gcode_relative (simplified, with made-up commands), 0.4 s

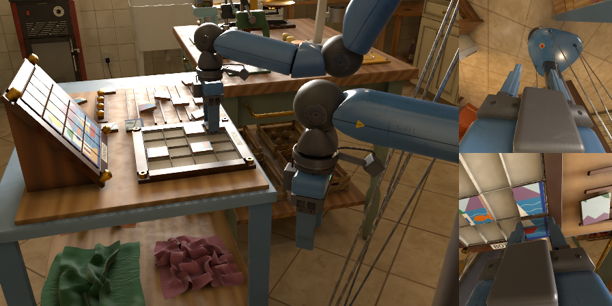R 538 -165 926, 0 0 -100, 58 -82 0, 49. L 190 223 940, 0 0 -100, 0 -100 0, 56. Base. Camera 91 830 1399, 33 -82 -46, -93 -36 -1

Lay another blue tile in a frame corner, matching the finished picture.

T1 G91 G1 X0.4 Y-0.5 Z-2.9 A0.2 B0.0 C0.0 S46.0
